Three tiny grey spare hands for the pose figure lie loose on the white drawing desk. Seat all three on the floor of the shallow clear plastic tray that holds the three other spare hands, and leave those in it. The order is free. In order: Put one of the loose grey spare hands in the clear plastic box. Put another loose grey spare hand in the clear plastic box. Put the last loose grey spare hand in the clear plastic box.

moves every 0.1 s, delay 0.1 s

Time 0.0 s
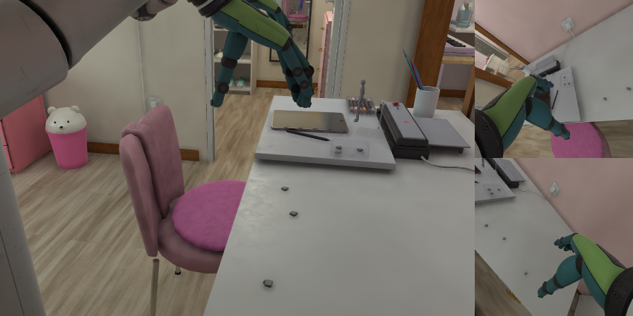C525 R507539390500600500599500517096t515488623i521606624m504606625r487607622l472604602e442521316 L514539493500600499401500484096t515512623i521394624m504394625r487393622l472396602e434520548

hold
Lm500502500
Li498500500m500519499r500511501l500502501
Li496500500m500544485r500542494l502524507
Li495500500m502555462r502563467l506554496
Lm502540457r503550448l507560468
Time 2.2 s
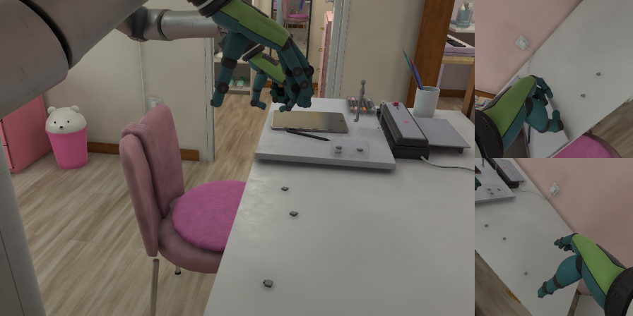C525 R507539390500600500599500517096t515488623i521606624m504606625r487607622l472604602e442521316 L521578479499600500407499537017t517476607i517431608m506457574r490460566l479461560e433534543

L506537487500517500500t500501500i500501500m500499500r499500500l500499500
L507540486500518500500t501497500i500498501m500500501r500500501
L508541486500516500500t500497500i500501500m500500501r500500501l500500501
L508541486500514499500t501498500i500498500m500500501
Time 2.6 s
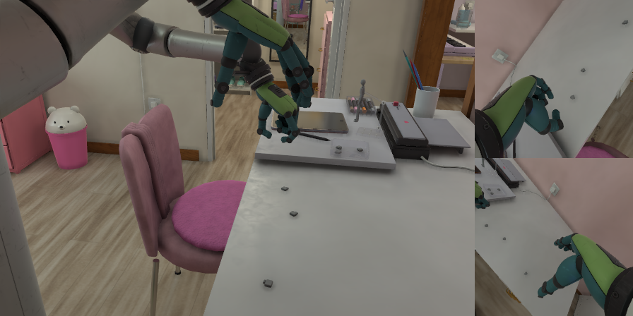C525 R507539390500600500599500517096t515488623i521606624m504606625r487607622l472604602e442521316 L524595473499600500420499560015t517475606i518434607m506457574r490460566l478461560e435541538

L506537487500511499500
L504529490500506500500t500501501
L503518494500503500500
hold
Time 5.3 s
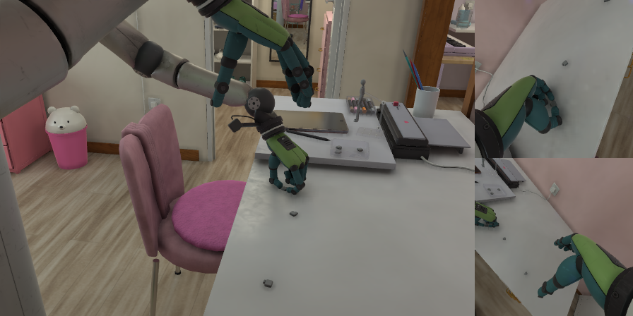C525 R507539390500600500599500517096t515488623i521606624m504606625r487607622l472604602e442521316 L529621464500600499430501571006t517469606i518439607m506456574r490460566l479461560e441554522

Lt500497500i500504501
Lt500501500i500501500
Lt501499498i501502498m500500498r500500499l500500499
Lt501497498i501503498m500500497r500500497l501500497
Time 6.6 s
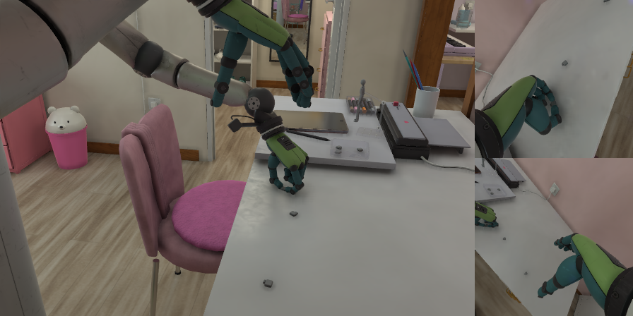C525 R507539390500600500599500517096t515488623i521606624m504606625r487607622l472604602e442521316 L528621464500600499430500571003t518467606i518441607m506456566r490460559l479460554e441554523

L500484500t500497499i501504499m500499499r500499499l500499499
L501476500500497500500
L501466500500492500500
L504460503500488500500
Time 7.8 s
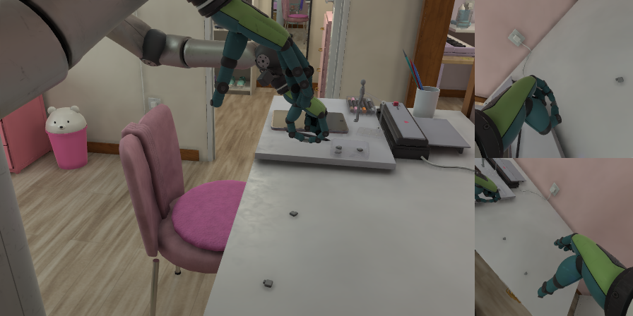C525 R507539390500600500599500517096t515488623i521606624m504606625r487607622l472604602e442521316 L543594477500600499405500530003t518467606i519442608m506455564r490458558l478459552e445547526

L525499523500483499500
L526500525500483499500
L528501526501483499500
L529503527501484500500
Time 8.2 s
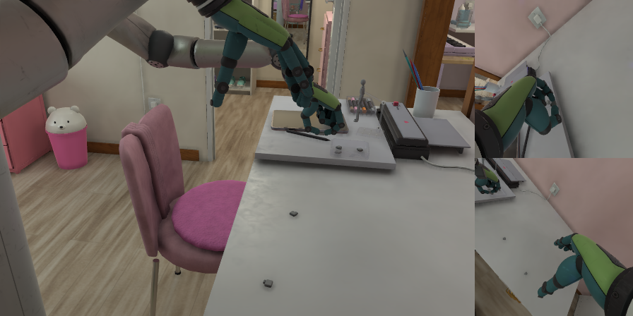C525 R507539390500600500599500517096t515488623i521606624m504606625r487607622l472604602e442521316 L554593488500600499400500504003t518467606i519442608m506455564r490458558l478459552e450547521

L530504527500486500500
L527504524500489499500i500505498r499499499
L521503520501493499500
L513502513
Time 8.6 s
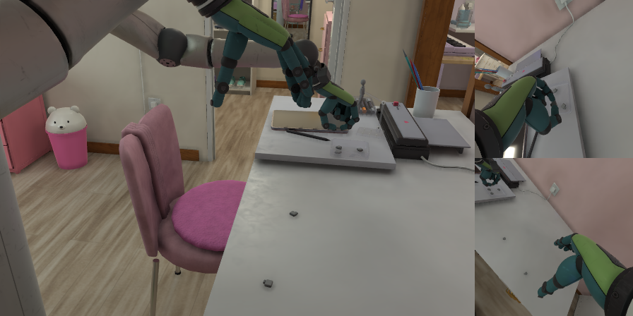C525 R507539390500600500599500517096t515488623i521606624m504606625r487607622l472604602e442521316 L566595499500600499401499483003t518467606i519442608m506455564r490458558l478459552e458544513

L506501506
hold
L501500500
hold
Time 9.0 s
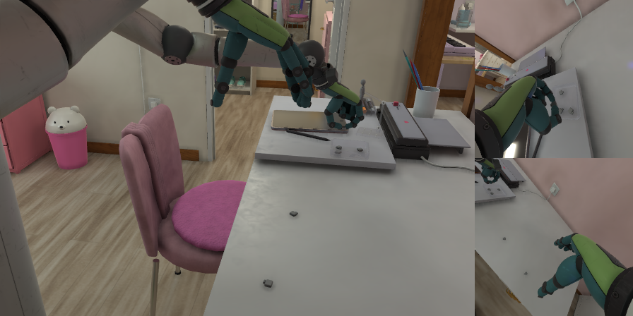C525 R507539390500600500599500517096t515488623i521606624m504606625r487607622l472604602e442521316 L570596502500600500402500481003t518467607i518442608m506455564r490458557l478459552e461542510

hold
hold
hold
L507508499500499500500
L514516497
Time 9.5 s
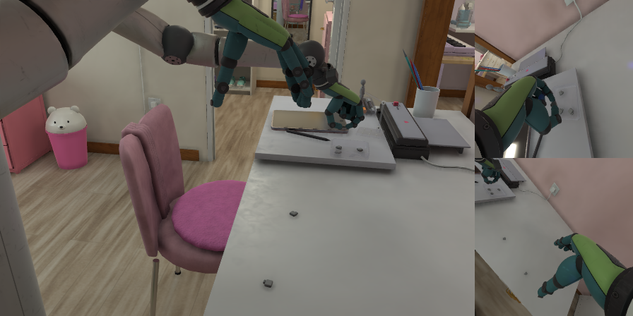C525 R507539390500600500599500517096t515488623i521606624m504606625r487607622l472604602e442521316 L570596502500600500402500481003t518467607i518442608m506455564r490458557l478459552e461542510

L515523495
L512527496
L506525498
L502519499
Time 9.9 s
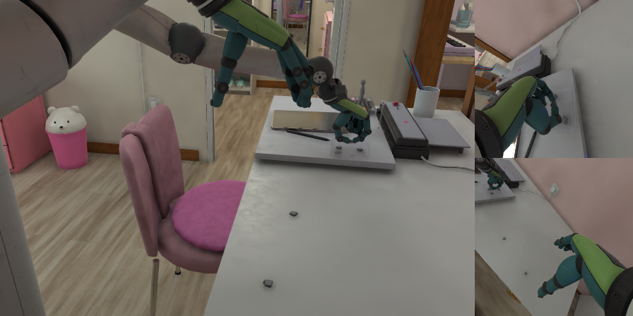C525 R507539390500600500599500517096t515488623i521606624m504606625r487607622l472604602e442521316 L576605501500600500402500480003t518467607i518442608m506455564r490458557l478459552e468539499

L501513500
L500509500
L500504500
hold
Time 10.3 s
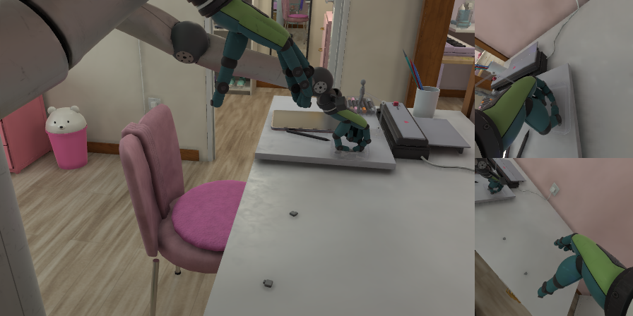C525 R507539389500600500599500517096t515488623i521606624m504606625r487607622l472604602e442521316 L576611501500600500402500480003t518467607i518442608m506455564r490458557l478459552e471538494

hold
hold
Lt500498499i501502498
Lt501500500i500501500
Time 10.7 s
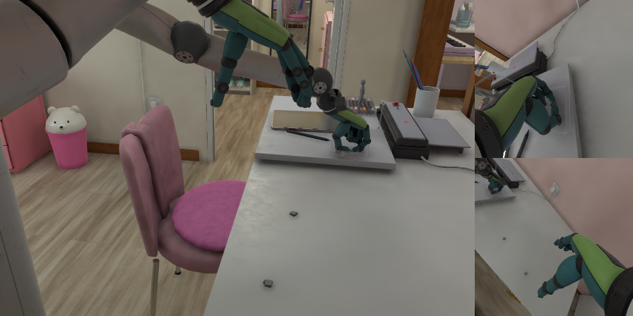C525 R507539390500600500599500517096t515488623i521606624m504606625r487607622l472604602e442521316 L576611501500600500402500480003t518467607i518442608m506455564r490458557l478459552e471538494

Lt500501500i500499500
Lt500502500i500498500
Lt500503501i500497500
Lt500503501
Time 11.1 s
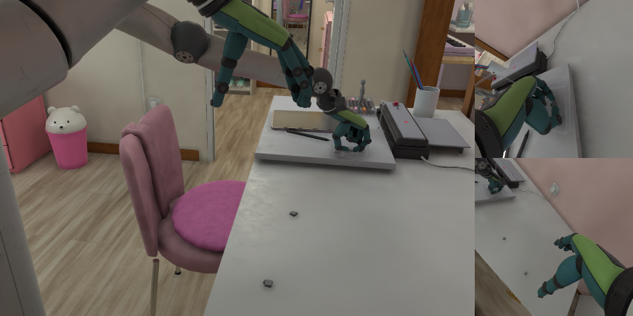C525 R507539390500600500599500517096t515488623i521606624m504606625r487607622l472604602e442521316 L576611501500600500402500480005t518468607i518440608m506455564r490458557l478459552e471538494

Lt500502500
L500501500
hold
hold
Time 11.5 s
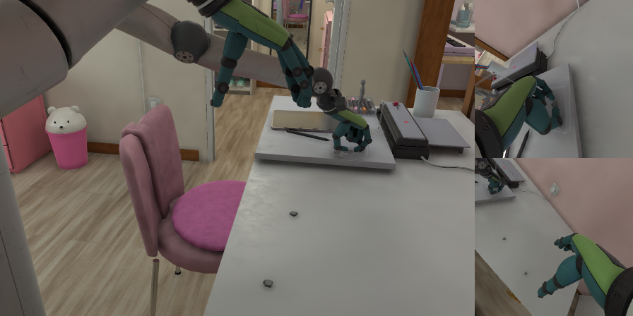C525 R507539390500600500599500517096t515488623i521606624m504606625r487607622l472604602e442521316 L576611501500600500402500480008t518470606i518439609m506455564r490458557l478459552e471538494

hold
hold
L500494500i499500499
L500485499
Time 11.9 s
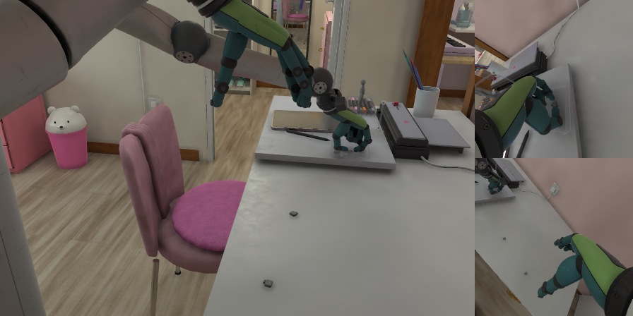C525 R507539389500600500599500517096t515488623i521606624m504606625r487607622l472604602e442521316 L576611501500600500402500480008t518470606i518438608m506455564r490458557l478459552e471538494

L498474496500502500500t500499500i500499500m500501503r500501502l500501502
L493470491500505500500t500498500i500499500m500500506r501503504l501502503
L483478478500510500500m500501507r500502506l501502503e480512529
L473490465500514501500m500500506l501502503
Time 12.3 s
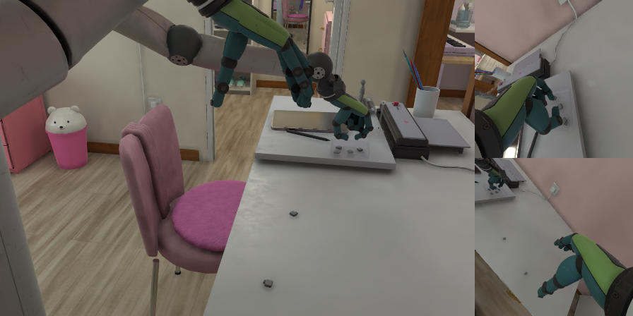C525 R507539390500600501599500517096t515488623i521606624m504606625r487607622l472604602e442521316 L574600498501600500401501485007t518469607i518438608m506456569r490460560l478460554e466541502

L468499460500517501500m500501503r500499503l501501503
L470503462499518500500m500500502r500500502l500500502
L473505465499519500500r500500502l500500502
L474505467499519501500r500500502
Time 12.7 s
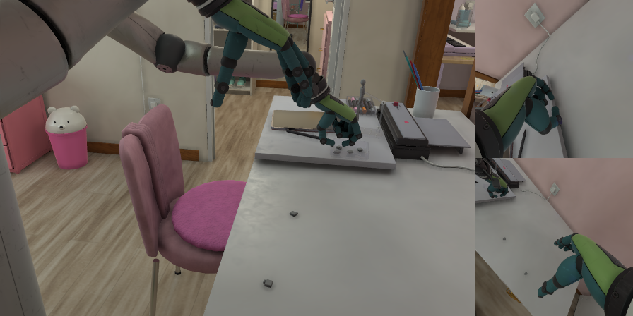C525 R507539390500600501599500517096t515488623i521606624m504606625r487607622l472604602e442521316 L561600481501600501401501510006t518469607i518437608m506457573r490460564l479461558e457548511

L475505467499519501500m500500501
L475505468500519501500l500499501
L475505468500519500500
L474505467499519500500
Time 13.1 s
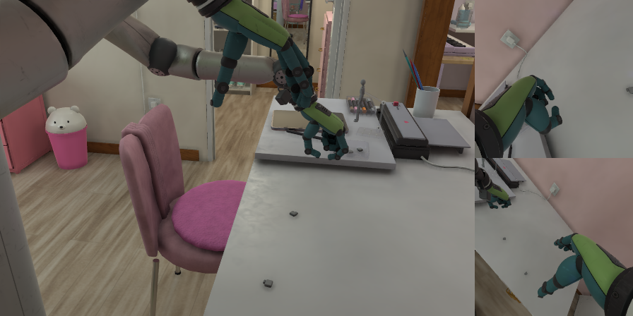C525 R507539390500600501599500517096t515488623i521606624m504606625r487607622l472604602e442521316 L550602467500600501408500538006t518468607i518437608m506457574r490460566l478461559e452550515

L473506465499518501500
L472508464500518501500
L471511463500517501500e497505498
L472515465499515500500e497506496
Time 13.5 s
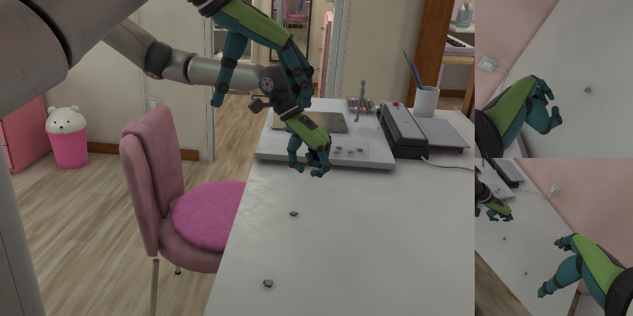C525 R507539390500600500599500517096t515488623i521606624m504606625r487607622l472604602e442521316 L538605452500600501421500562006t518468607i518437608m506457574r490460566l478461559e449553515

L478516472499510500500
L484515480500505501500
L492509489500502500500
L497504496
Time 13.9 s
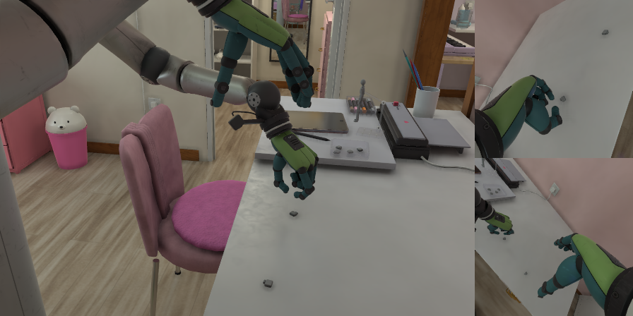C525 R507539390500600500599500517096t515488623i521606624m504606625r487607622l472604602e442521316 L529610442500600500430500571006t518468607i518437608m506457574r490460566l478461559e447556513

hold
hold
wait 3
L504508494t499505500i499495500
L507515489500501501500
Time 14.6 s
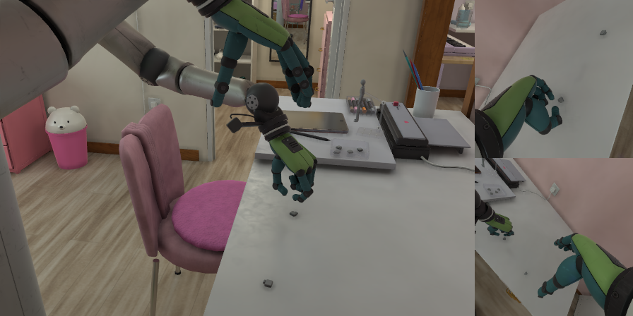C525 R507539390500600500599500517096t515488623i521606624m504606625r487607622l472604602e442521316 L528611441500600500430500572006t518468607i518437608m506457574r490460566l478461559e447556512

L506518489
L503516494
L501513498t500501500
L500510500
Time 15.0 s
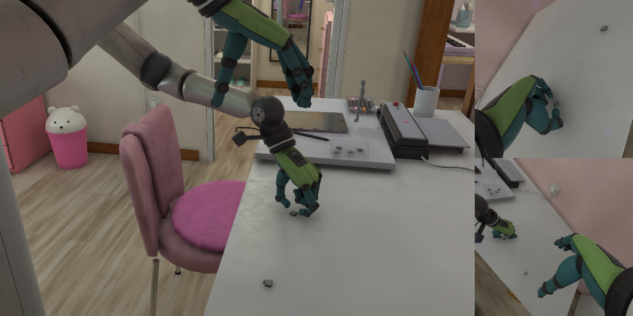C525 R507539390500600500599500517096t515488623i521606624m504606625r487607622l472604602e442521316 L531618437499600500431499572013t517473606i517432608m506457574r490460566l478461559e449558507

L500506500
hold
hold
Lt500495500i500504501
hold
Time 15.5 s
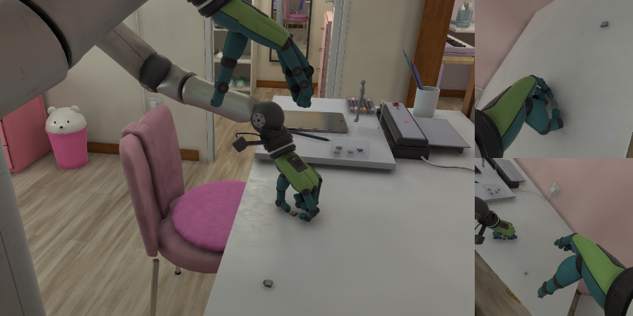C525 R507539390500600500599500517096t515488623i521606624m504606625r487607622l472604602e442521316 L531620437500600500431500572014t517474606i517433607m506457574r490460566l478461559e449559506

Li500504501
Li500504501
Lt500499500i500504501
Lt500498500i500504500
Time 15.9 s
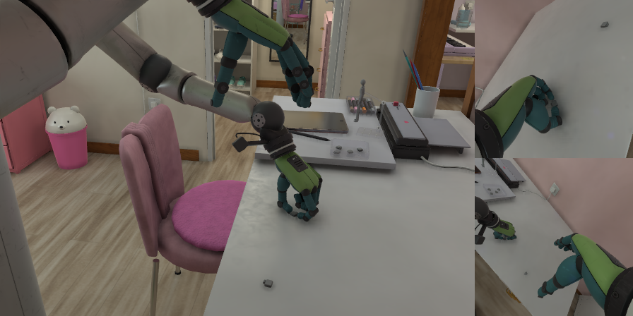C525 R507539389500600500599500517096t515488623i521606624m504606625r487607622l472604602e442521316 L531620437500600500431500572007t517469606i518437607m506457574r490460566l478461559e449559506

Lt500497500i500505500
Lt500497500
Lt500499500i500500501
Lt500499499i500501500m500500499r500500499
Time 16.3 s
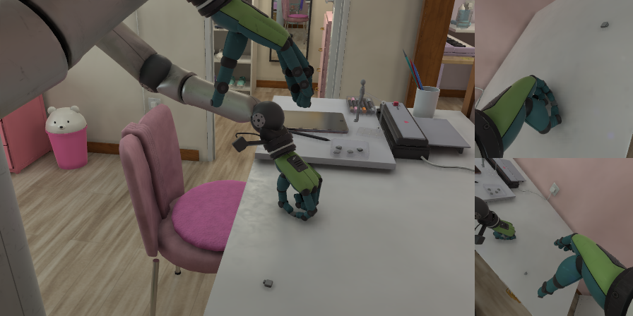C525 R507539389500600500599500517096t515488623i521606624m504606625r487607622l472604602e442521316 L531620436500600500431500572003t517467607i518441607m506457574r490460566l478461559e449559506

Lt501498498i501503498m500500497r500500497l501500497
hold
Lt501497499i501504499m500500497r500500497
Lm500500497r500500497l500500498
Lt500497499m500500497l500500498
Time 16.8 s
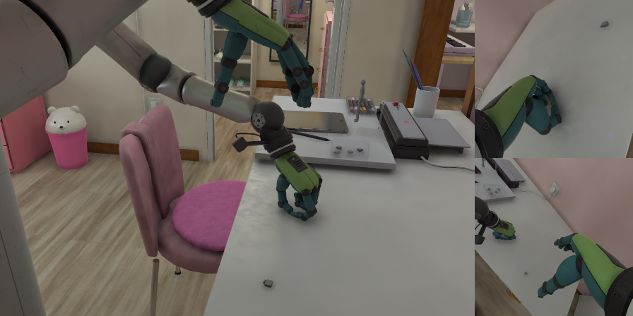C525 R507539390500600500599500517096t515488623i521606624m504606625r487607622l472604602e442521316 L531620437500600500431500572002t518466606i519441607m506457571r490460562l479461556e449559506

Lm500500497r500500497l500499498
Li500503499m500500497l501499498
L499501501
L499497501m500499498r500499498l500499498
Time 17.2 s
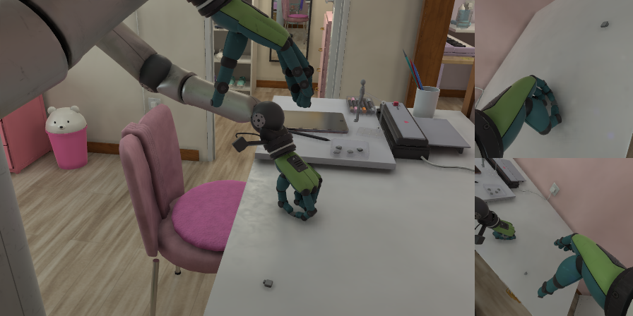C525 R507539389500600500599500517096t515488623i521606624m504606625r487607622l472604602e442521316 L531620437500600500431500572002t518466606i519441607m506457567r490460559l479460554e449559506

L499490501
L500482500
L505476506500497499500i501504499m500500499r499498499
L512472518500493499500
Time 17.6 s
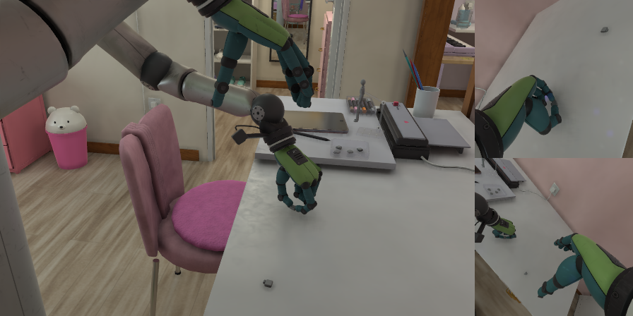C525 R507539390500600500599500517096t515488623i521606624m504606625r487607622l472604602e442521316 L531615437500600500430500572003t518466606i518441607m506456565r490459558l479459552e449558507

L518474530499489500500
L523481537499485500500
L526486541500483499500
L525489540500482498500
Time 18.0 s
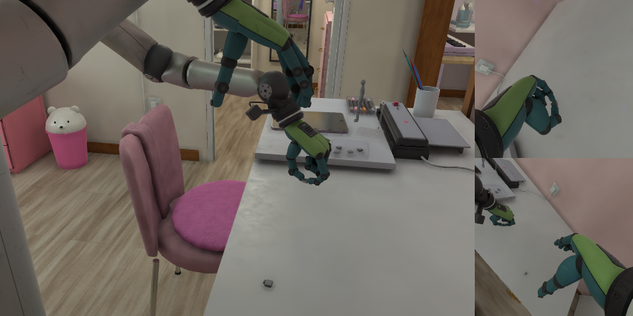C525 R507539390500600501599500517096t515488623i521606624m504606625r487607622l472604602e442521316 L539605451501600499418501558003t518466606i519442608m506456564r490457557l478459552e449554512

L524491538500482498500
L522492536500482499500
L522491536500482499500
L522491536500482498500
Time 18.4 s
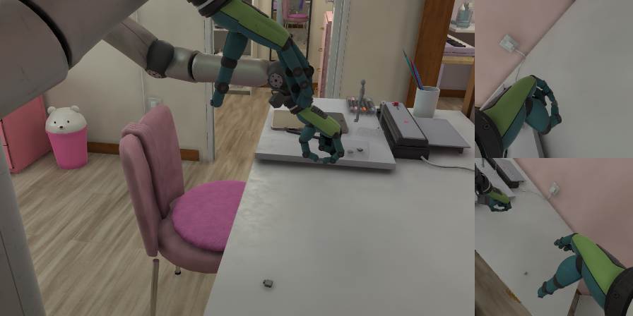C525 R507539390500600500599500517096t515488623i521606624m504606625r487607622l472604602e442521316 L550601467502600499406503533003t518466606i519442608m506456564r490457557l478459552e450552515

L522492536500482498500
L523494537500482498500
L525496539500482498500
L526498541500482499500
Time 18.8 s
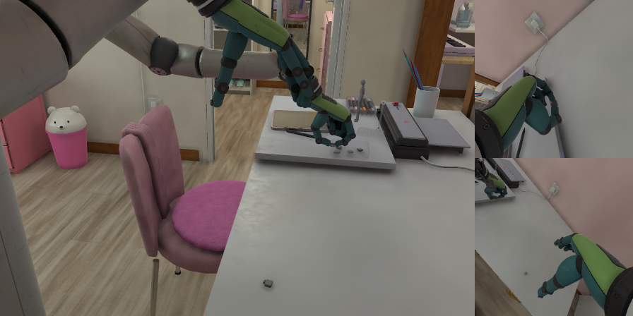C525 R507539390500600500599500517096t515488623i521606624m504606625r487607622l472604602e442521316 L559599481505600499401505510003t518466606i519442608m506456564r490457557l478459552e452550514

L526500541501484499500
L525503540501486499500
L521504535500490499500
L516504527500494499500
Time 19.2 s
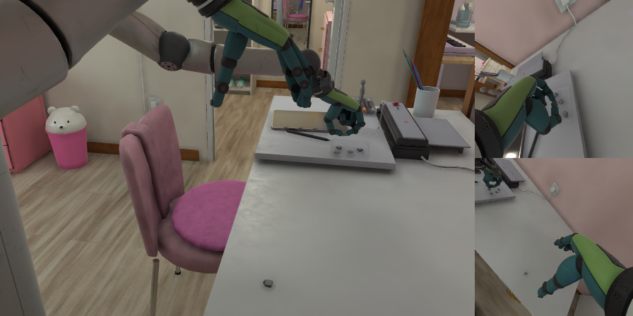C525 R507539390500600500599500517096t515488623i521606624m504606625r487607622l472604602e442521316 L571599501506600501401506484003t518466606i519442608m506456564r490457557l478459552e459546510

L511503517
L505501507501499499500
L502500502
hold
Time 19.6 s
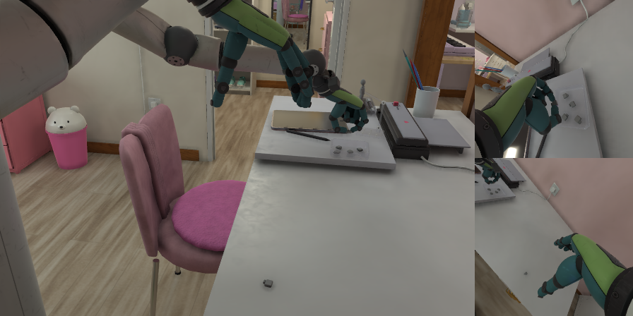C525 R507539390500600500599500517096t515488623i521606624m504606625r487607622l472604602e442521316 L575600507506600501402506480003t518466606i519442608m506456564r490457557l478459552e463542506

hold
Lt500497499i500504497
hold
hold
